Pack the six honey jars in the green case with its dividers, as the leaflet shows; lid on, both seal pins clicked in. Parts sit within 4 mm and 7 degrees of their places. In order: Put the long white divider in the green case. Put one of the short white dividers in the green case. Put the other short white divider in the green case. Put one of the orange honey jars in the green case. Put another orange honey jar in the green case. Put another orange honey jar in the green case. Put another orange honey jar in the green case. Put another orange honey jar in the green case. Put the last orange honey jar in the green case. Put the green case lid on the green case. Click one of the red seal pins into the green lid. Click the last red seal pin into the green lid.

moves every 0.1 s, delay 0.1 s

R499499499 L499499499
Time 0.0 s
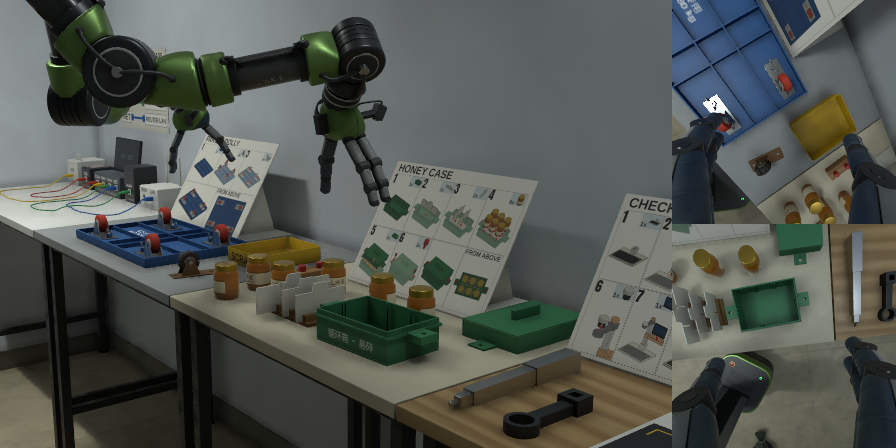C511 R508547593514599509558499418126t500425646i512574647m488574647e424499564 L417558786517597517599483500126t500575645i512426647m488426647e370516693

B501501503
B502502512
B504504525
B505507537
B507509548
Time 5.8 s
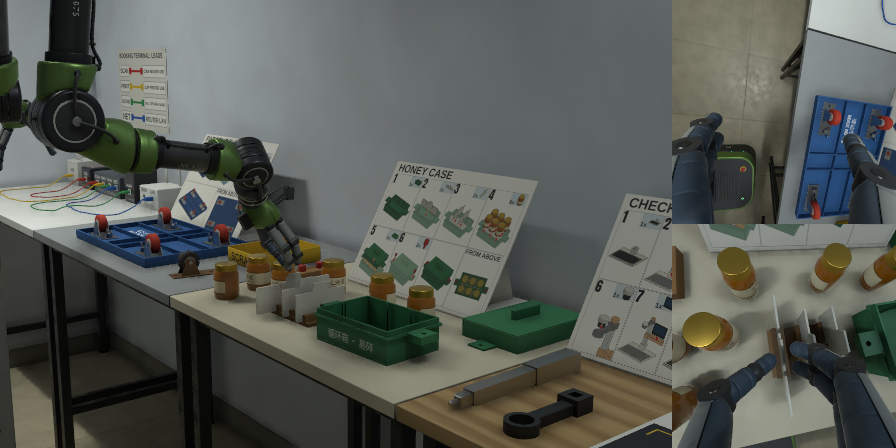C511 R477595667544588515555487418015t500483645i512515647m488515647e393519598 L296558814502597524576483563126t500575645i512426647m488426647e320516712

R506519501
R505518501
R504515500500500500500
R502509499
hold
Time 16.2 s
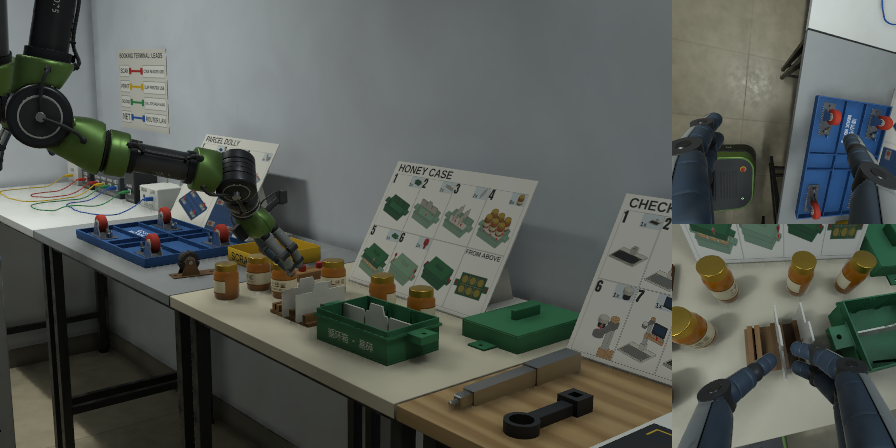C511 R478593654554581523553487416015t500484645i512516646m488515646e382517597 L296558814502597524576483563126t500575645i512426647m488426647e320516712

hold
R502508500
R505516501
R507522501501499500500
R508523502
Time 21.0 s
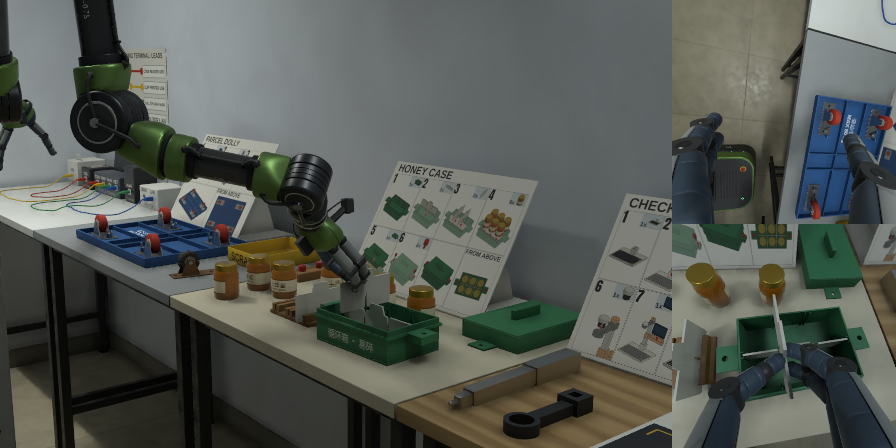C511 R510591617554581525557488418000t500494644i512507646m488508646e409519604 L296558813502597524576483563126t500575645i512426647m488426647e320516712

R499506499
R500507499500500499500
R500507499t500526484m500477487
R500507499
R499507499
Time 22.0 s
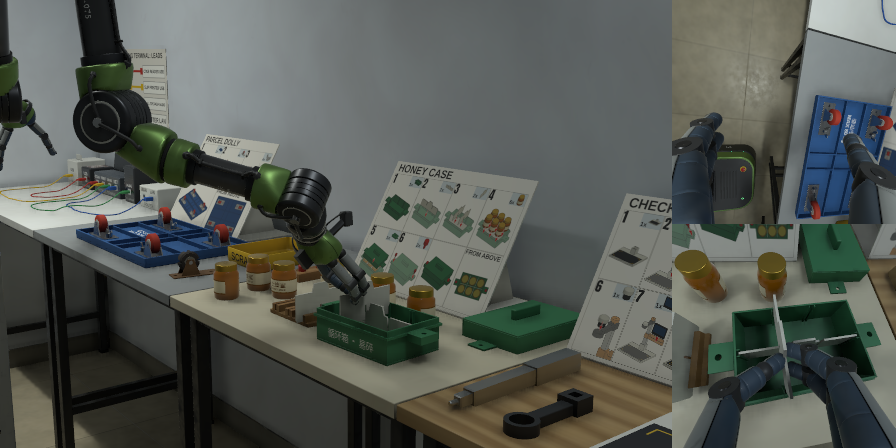C511 R510598617554580525556487418000t500494644i512507646m488508646e410519604 L296558813502597524576483563126t500575645i512426647m488426647e320516712

R499507499
R499507499
R499506499
R499507499
R500507499
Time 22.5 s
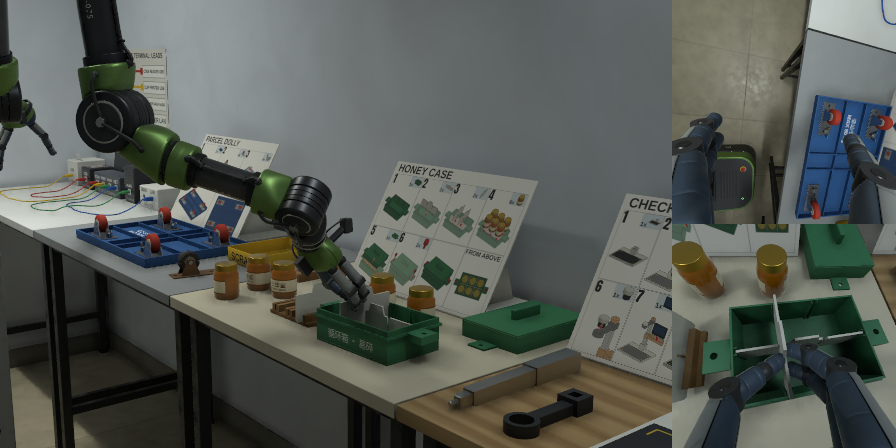C511 R509601617554580525556487418000t500494644i512507646m488508646e411519604 L296558813502597524576483563126t500575645i512426647m488426647e320516712

R500507499
R500507499
R499507499
R499506499t500525485i500476486
R499507499
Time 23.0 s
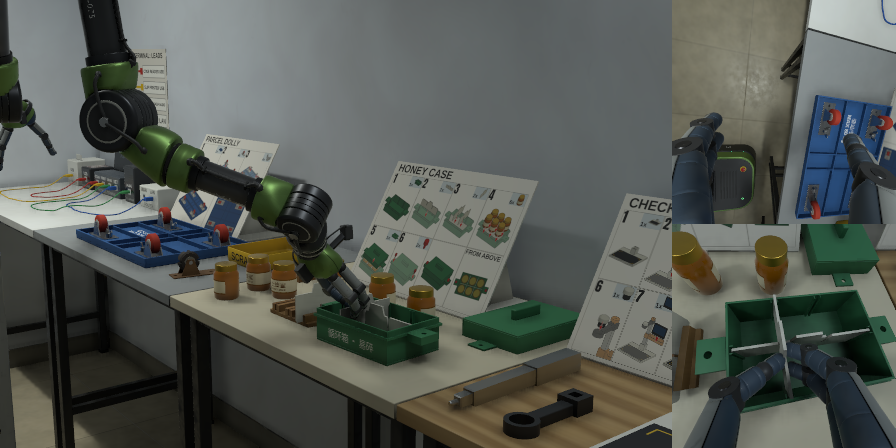C511 R509604617554580525556487418000t500494644i512507646m488508646e413519603 L296558813501597524576483563126t500575645i512426647m488426647e320516712

R500507499
R500506499
R499504499
hold
hold
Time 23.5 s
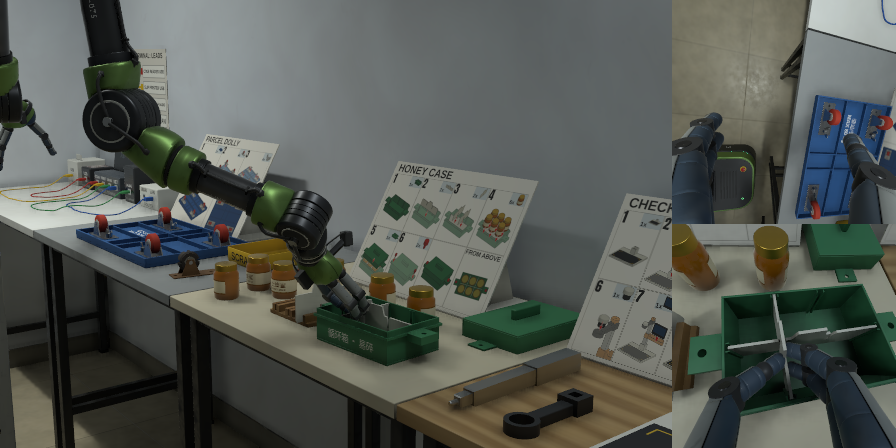C511 R509606617554580525556487418000t500494644i512507646m488508646e414519603 L296558813502597524576483563126t500575645i512426647m488426647e320516712

hold
R500501499t500513493i500487494m500488494
Rt500499500i500499500m500499500
Rt500499500i500501500m500501500
R500500500t500498500i500503500m500503500
Rt500497500i500504500m500504500
R500498500t500494500i500506500m500506500
R500494499t500493500
R499489499t500495501
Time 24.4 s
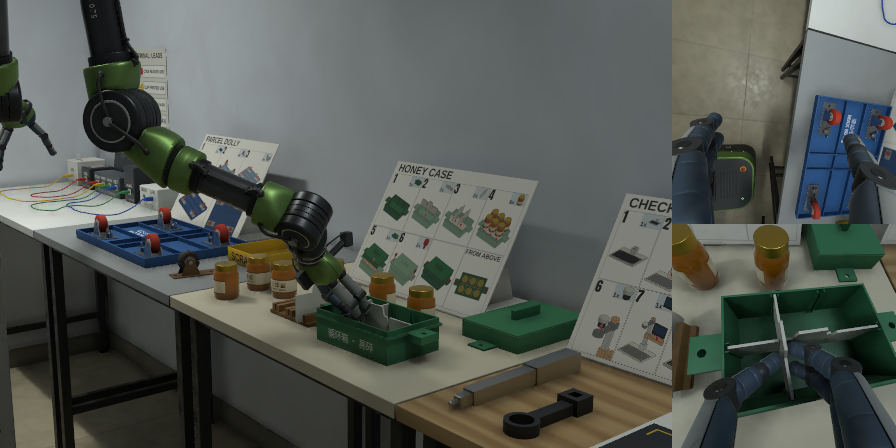C511 R510606618554580525556487418008t500488645i512513646m488513646e414519603 L296558813501597524576483563126t500575645i512426647m488426647e320516712

R499485499
R497484500
R492482505
R484480513501501500500m500500501
R472481525501501501500
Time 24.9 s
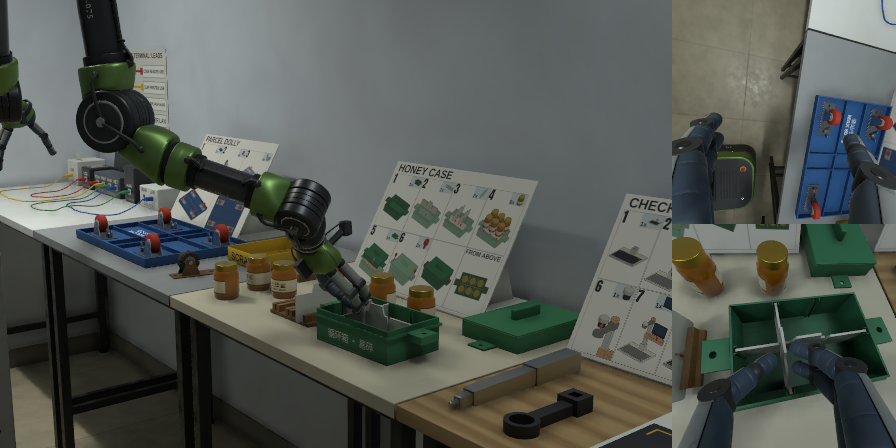C511 R508600618554580525556487418014t500484646i512515647m488515646e408519604 L296558813501597524576483563126t500575645i512426647m488426647e320516712

R461483535501501502500
R454487543501501501500
R453490546500502501500
R459492546500502500500
R469494541
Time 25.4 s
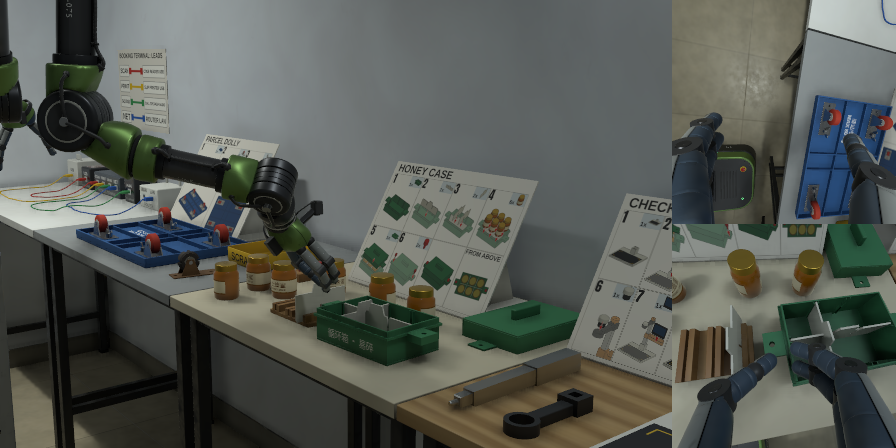C511 R492594634553582523555488417014t500484646i512515647m488515647e389518604 L296558814502597524576483563126t500575645i512426647m488426647e320516712

R480498530
R490502518501500499500
R496503509
hold
hold
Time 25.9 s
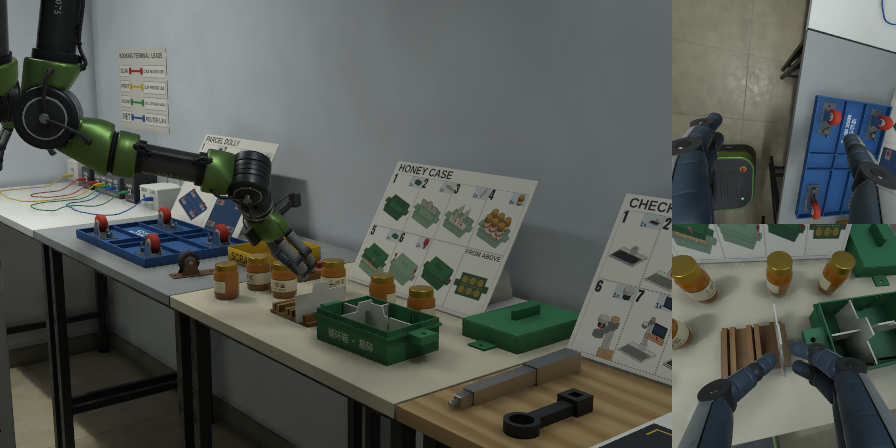C511 R485593645554581523554488416014t500484646i512515647m488515647e385517601 L296558814502597524576483563126t500575645i512426647m488426647e320516712

hold
hold
R503508499
R506516500
R508522501
R509524502
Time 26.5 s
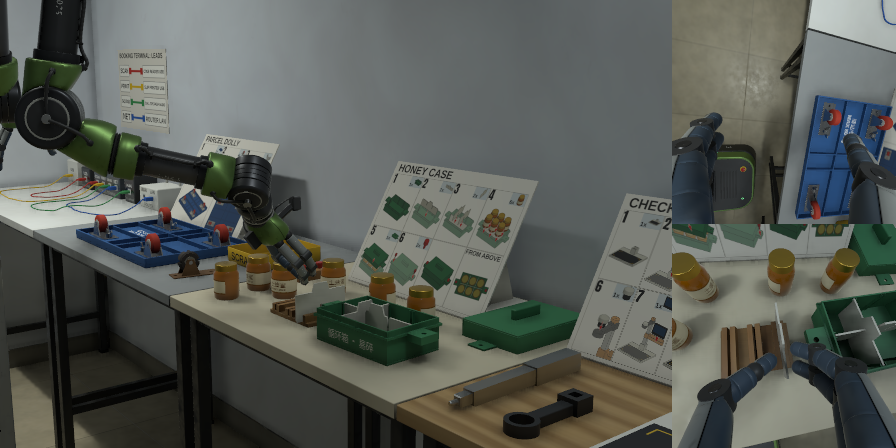C511 R486597645554581523554488417014t500484646i512515647m488515647e387518602 L296558814502597524576483563126t500575645i512426647m488426647e320516712

R507522502
R506518501
R503512500
hold
hold
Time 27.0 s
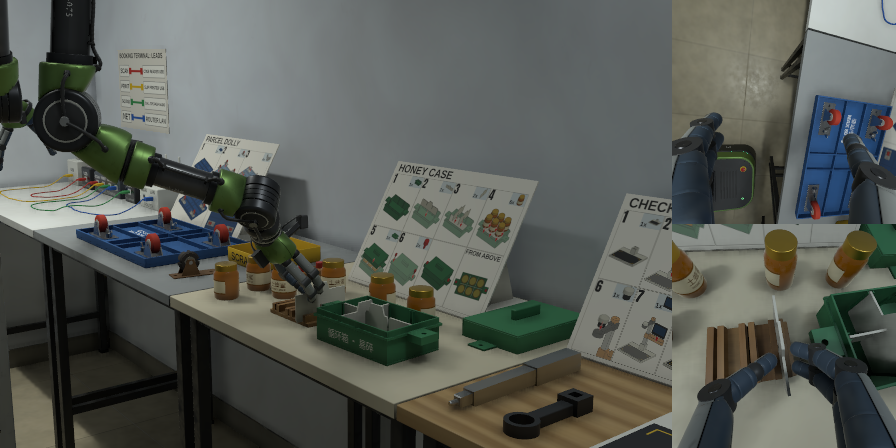C511 R489604646554581523554488417014t500484646i512515647m488515647e392519603 L296558814502597524576483563126t500575645i512426647m488426647e320516712

hold
R500500499
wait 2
Rt500505500i500495500m500494500
hold
Rt500505500i500495500m500494500
Rt500505500i500495500m500494500
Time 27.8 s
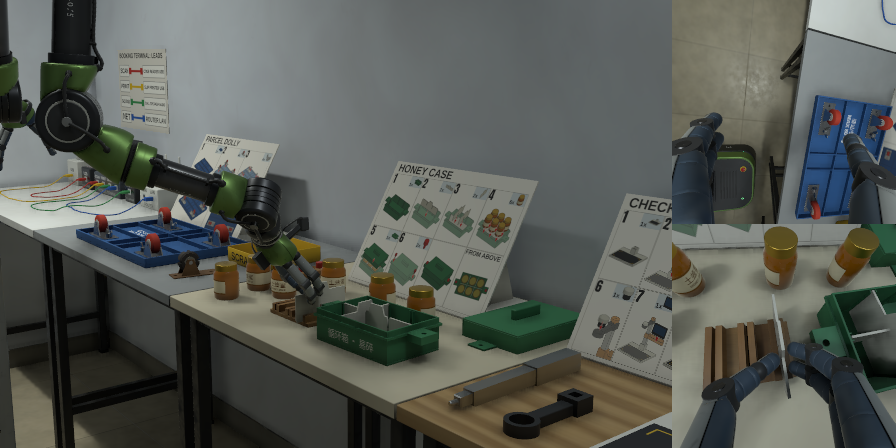C511 R489605646554581523554488417005t500488646i512511647m488510647e393519603 L296558814502597524576483563126t500575645i512426647m488426647e320516712

Rt500505500i500495500m500494500
Rt500505500i500495500
R500495499t500506497i500496498m500495497
R500487499t500517491i500488494m500486493
R502476497t500526482i500480488m500478487
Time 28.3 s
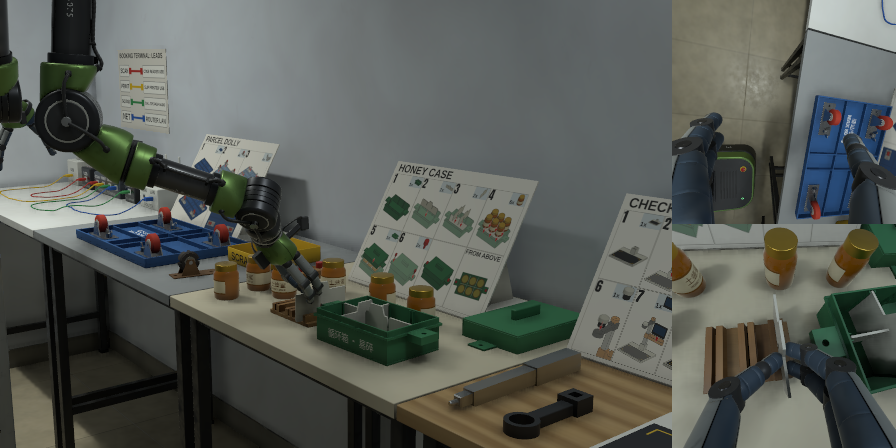C511 R489604646554581523554488417000t500491646i512508647m488507647e393519603 L296558814502597524576483563126t500575645i512426647m488426647e320516712

R505467492t500528481i500477487m500476486
R512462482m500475486
R521463470t500527483
R529468460500499500500
R535474453
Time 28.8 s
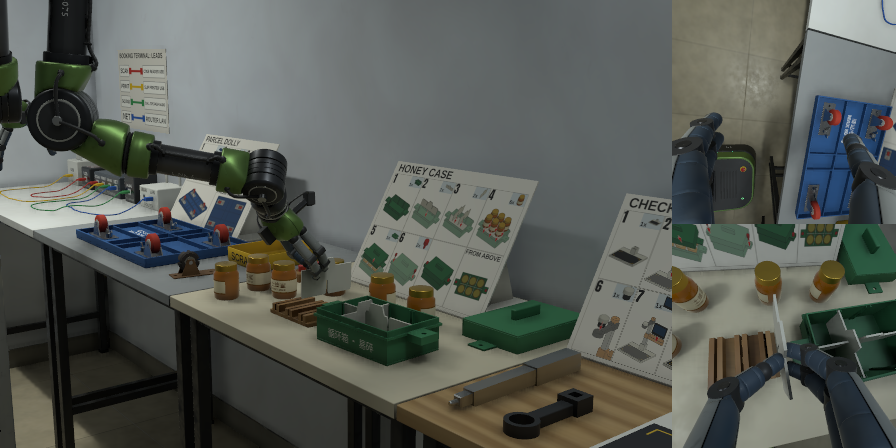C511 R495589638554581523554488417000t500493644i512507646m488506647e391519604 L296558814502597524576483563126t500575645i512426647m488426647e320516712

R539481449500498500500
R540487447
R540494446499498500500
R539501447
R535507451499499500500
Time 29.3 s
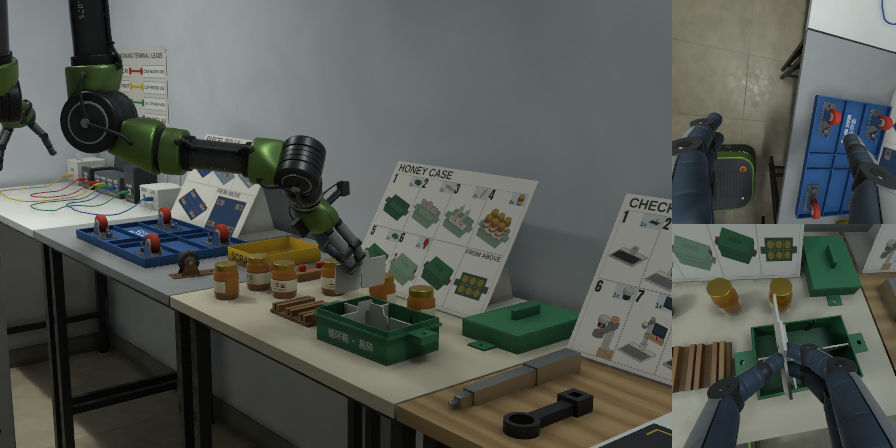C511 R511584617553581525556488418000t500493644i512507646m488506647e408519604 L296558814502597524576483563126t500575645i512426647m488426647e320516712

R529512458500499500500
R520515469
R511515481
R504512491
hold
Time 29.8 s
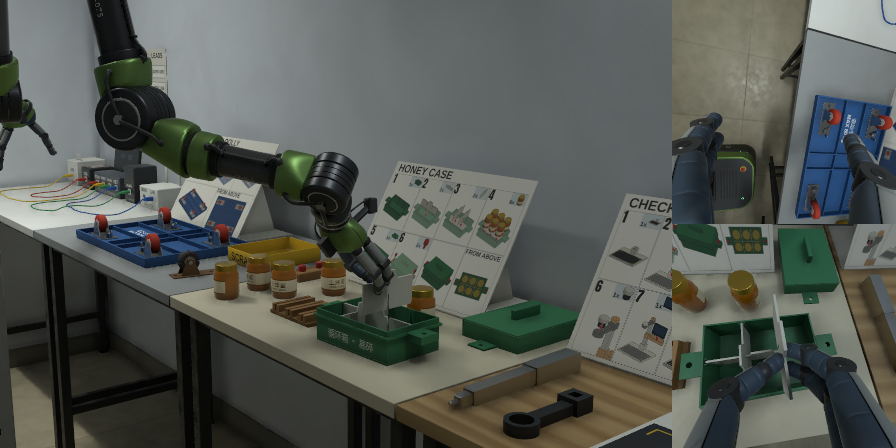C511 R520590605553581526557488419000t500493644i512507646m488506647e421518600 L296558813501597524576483563126t500575645i512426647m488426647e320516712

R500502499
hold
hold
Rt500526484i500477487
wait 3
R499500500499500499500
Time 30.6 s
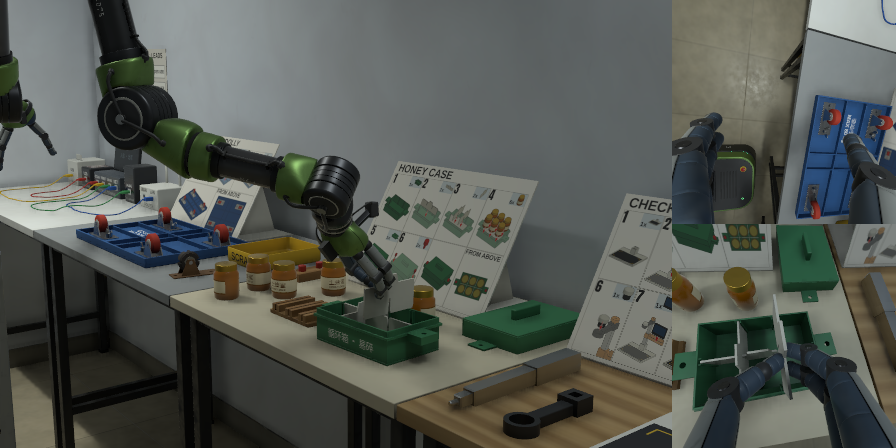C511 R520591605553581525557488419000t500493644i512507646m488506646e421518600 L296558813501597524576483563126t500575645i512426647m488426647e320516712

R498501500498500498500
R498502501497500497500
R499503500
R500504500
R500506499
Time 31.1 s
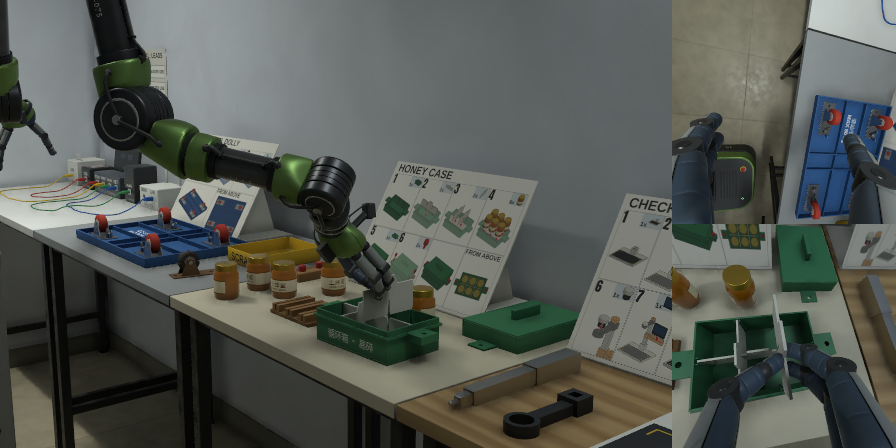C511 R519592606555580523557484419000t500493644i512507646m488506646e420518601 L296558813501597524576483563126t500575645i512426647m488426647e320516712

R499507499
R499507499
R499507499
R500506499
R500506499
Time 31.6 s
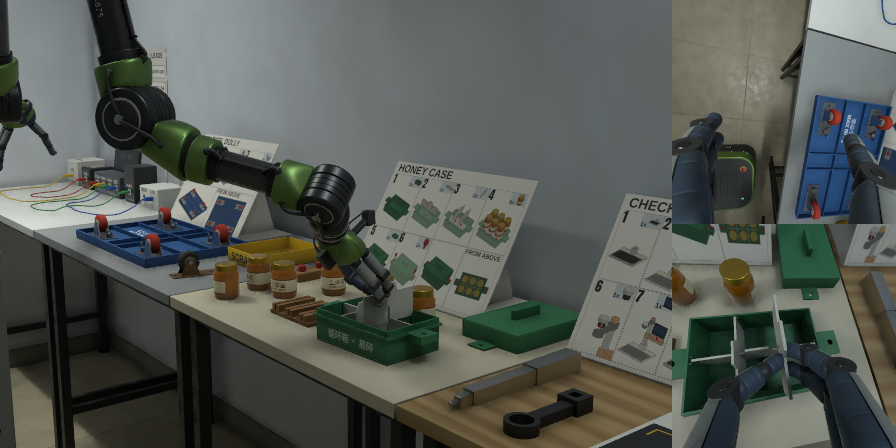C511 R519595606555580523557484419000t500493644i512507646m488506646e420518600 L296558813501597524576483563126t500575645i512426647m488426647e320516712

R499507499
R499507499
R499507499
R499507499
R499507499
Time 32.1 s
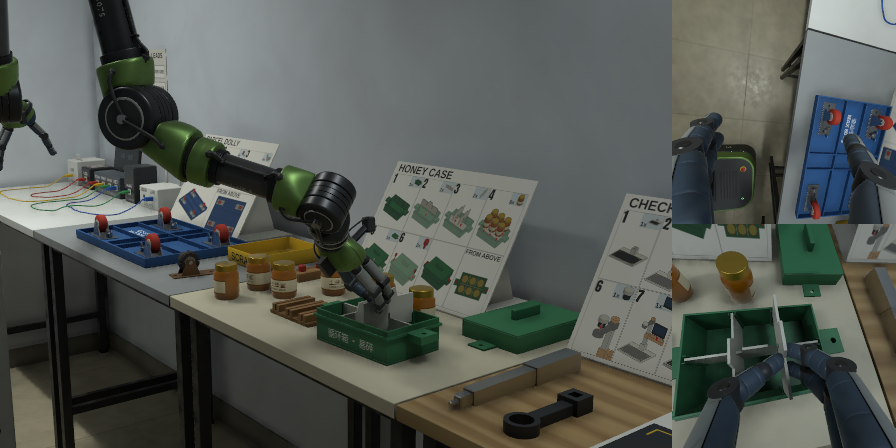C511 R519598606555580523557484419000t500493644i512507646m488506646e422518600 L296558813501597524576483563126t500575645i512426647m488426647e320516712

R500507499
R500507500
R500507499
R500507499
R499506499
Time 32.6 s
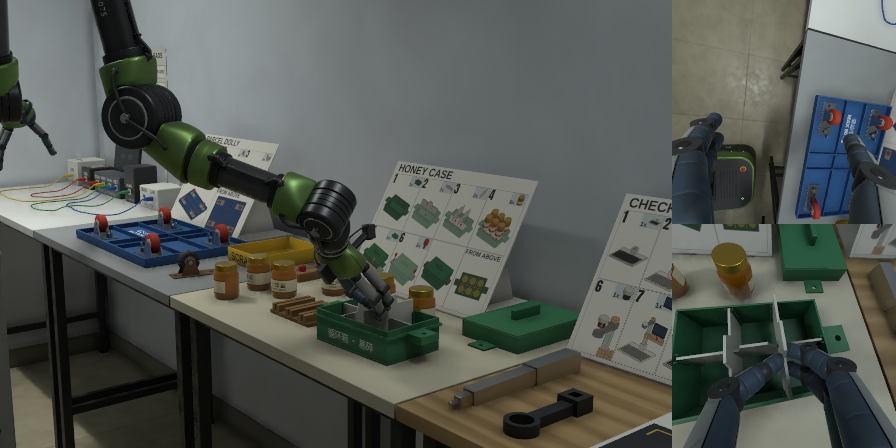C511 R520601606555580523557484419000t500493644i512507646m488506646e423517600 L296558813501597524576483563126t500575645i512426647m488426647e320516712

R499506499
R499507499
R499507499
R500507499t500525485i500476486m500475485
R499507500
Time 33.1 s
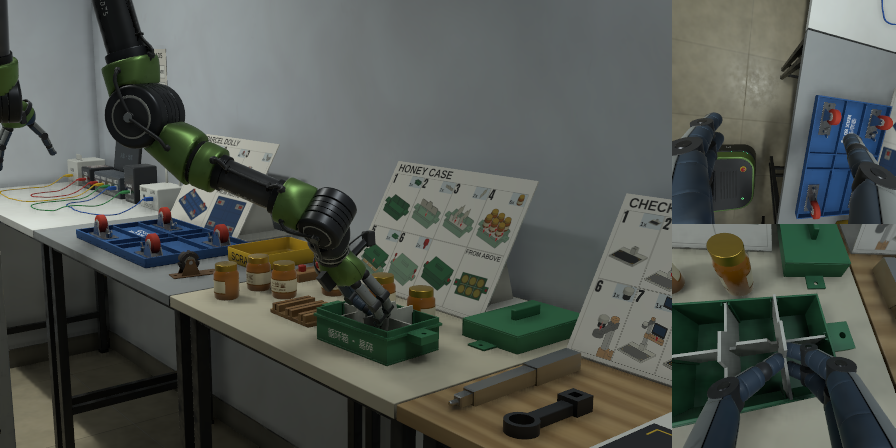C511 R519604606555580523557484419000t500493644i512507646m488506646e425517599 L296558813502597524576483563126t500575645i512426647m488426647e320516712

R500507500
R499505500
R500503499
hold
hold
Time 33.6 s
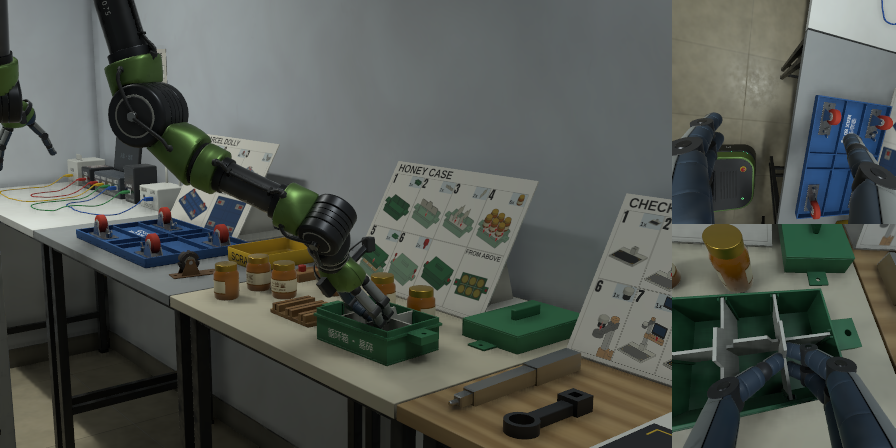C511 R520606606555580523557484419000t500493644i512507646m488506646e426517599 L296558813502597524576483563126t500575645i512426647m488426647e320516712

hold
Rt500520490i500482491m500481490
R499501499t500507497i500493497m500493497
Rt500499500i500501500m500501500
R499500499t500498500i500502500m500502500
Rt500497500i500503500m500503500
R500498500t500496500i500504500m500504500
R500494500t500486500i500512500m500513500
R500490499t500479500i500519500m500520499
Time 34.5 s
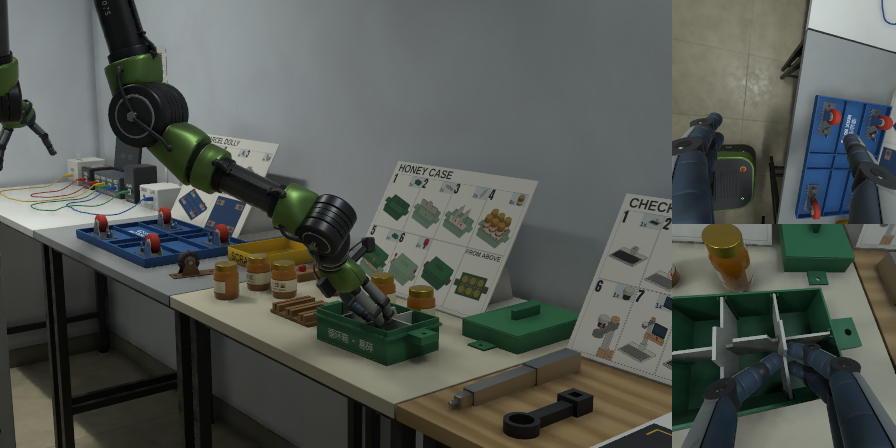C511 R519606606555580523557484419004t500489645i512511646m488510647e426517599 L296558813501597524576483563126t500575645i512426647m488426647e320516712

R499487499t500479501i500521501m500522500
R498485500i500515500
R493482504
R487480510t500497500
R475479520
